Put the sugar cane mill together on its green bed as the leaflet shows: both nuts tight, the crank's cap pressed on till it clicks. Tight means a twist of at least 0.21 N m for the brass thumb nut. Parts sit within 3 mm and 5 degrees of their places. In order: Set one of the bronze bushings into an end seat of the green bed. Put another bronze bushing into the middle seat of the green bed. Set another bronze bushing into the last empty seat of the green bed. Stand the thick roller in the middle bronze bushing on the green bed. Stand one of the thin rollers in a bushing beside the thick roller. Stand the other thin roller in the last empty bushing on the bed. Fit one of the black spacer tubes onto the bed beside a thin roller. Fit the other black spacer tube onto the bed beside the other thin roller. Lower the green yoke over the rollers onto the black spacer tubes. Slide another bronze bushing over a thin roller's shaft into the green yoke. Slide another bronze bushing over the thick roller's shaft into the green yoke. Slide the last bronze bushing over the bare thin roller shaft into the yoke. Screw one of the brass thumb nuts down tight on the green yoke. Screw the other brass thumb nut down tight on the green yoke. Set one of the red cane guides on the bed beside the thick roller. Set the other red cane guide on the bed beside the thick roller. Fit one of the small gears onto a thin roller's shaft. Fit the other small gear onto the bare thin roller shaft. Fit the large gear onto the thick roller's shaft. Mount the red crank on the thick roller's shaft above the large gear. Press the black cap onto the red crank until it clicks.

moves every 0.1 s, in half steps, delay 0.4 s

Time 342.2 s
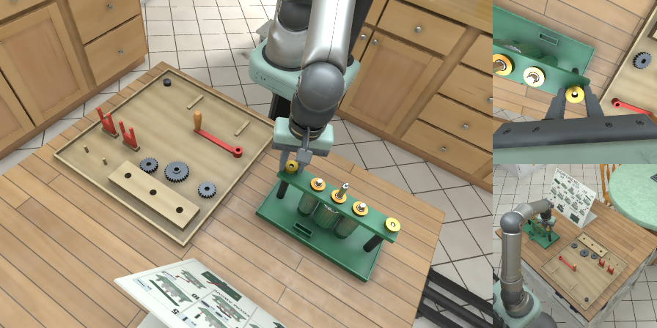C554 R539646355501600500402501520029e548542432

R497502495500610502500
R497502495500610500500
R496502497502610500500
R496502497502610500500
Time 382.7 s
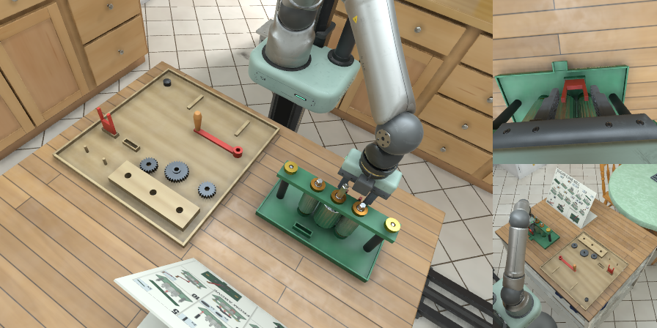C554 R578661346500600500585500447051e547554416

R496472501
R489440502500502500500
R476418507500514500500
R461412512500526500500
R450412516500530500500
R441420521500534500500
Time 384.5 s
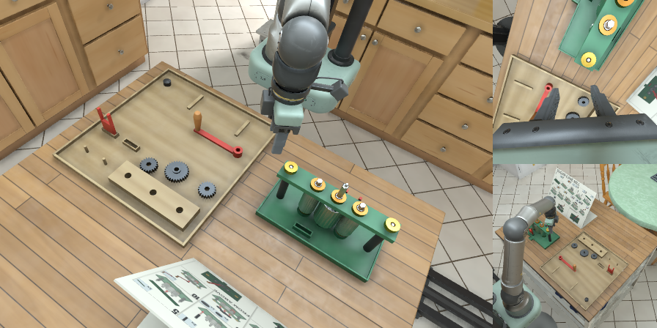C554 R526632363500600499496499400051e537536445

R400500533500558502500
R400500533500558500500
R400500533500558500500
R402500533500558500500
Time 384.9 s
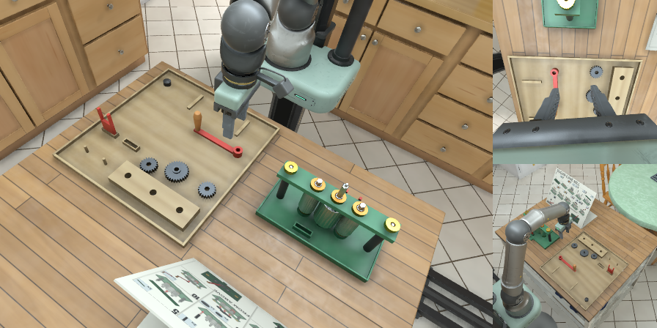C554 R504632371500600500452500412051e534536448

R402500533500560500500e476512485
R402500533500560500500
R404506532500558500500
R402512533500556502500
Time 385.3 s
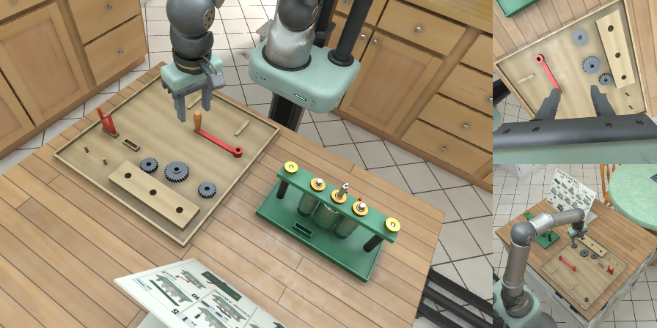C554 R485632377500600500422500438051e528537448

R404524532502556500500
R408536530500554500500
R408544530500554502500
R410544531500552502500
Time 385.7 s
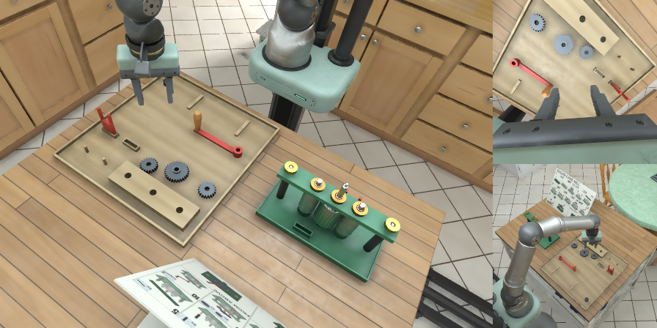C554 R460633386500600500401500484051e522540444

R417542526500550500500
R428542524500546500500
R450540516500530502500
R472536509500514502500
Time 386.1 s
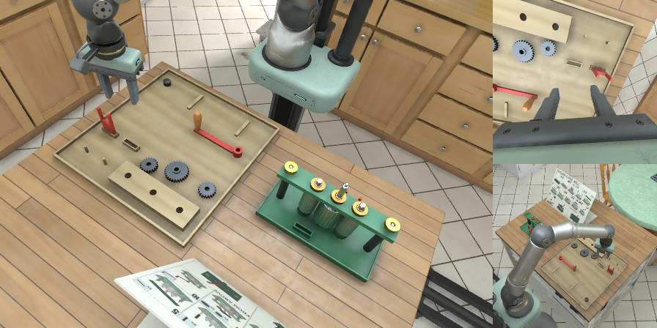C554 R440641393500600500404500526051e511547439

R489522504
hold
R502500500500500500500
hold
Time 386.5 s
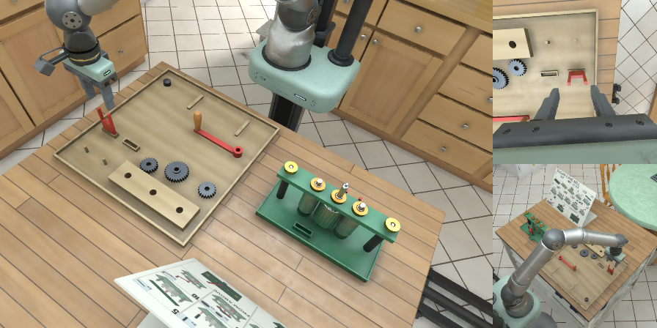C554 R426650397500600500415500552051e501556435

R500504500
R500522500
R502540500
R502542500
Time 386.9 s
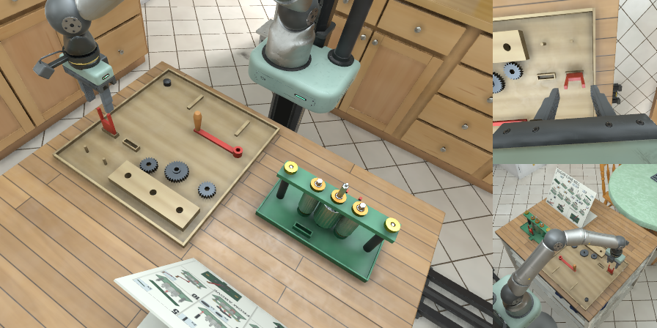C554 R425652397500600500416500553051e499557435

R500534502
R500528500
R500520500
R500510500
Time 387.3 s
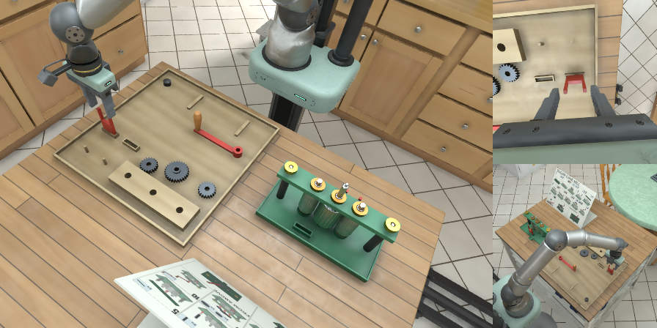C554 R425658397500600500415500553051e498559434

hold
hold
hold
R500500500500500500460
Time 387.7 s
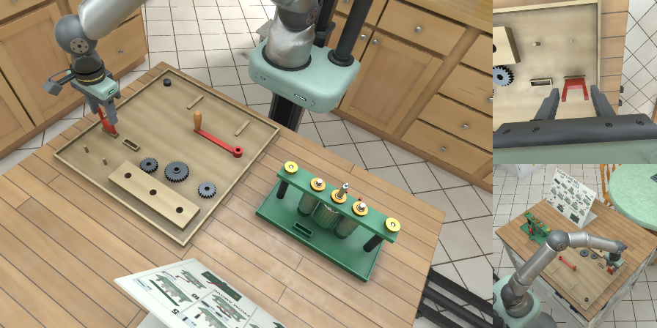C554 R425663398500600500415500553051e497561433

R500500500500500500460
R500500500500500500460
R500500500500500500490
R500500500500500500490
R500500500500500500490
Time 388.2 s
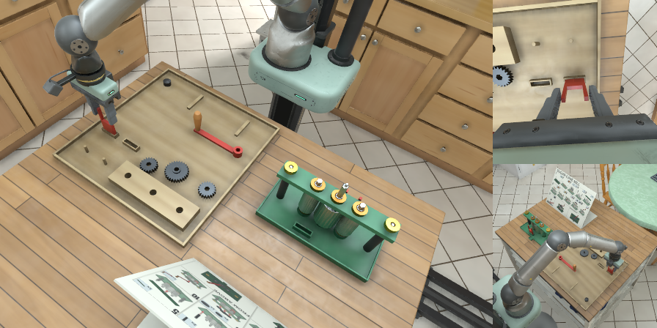C554 R425663397500600500415500553039e497561432

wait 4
R505470497
R516446491
R548452475
R577474460
R591488451
R596496450
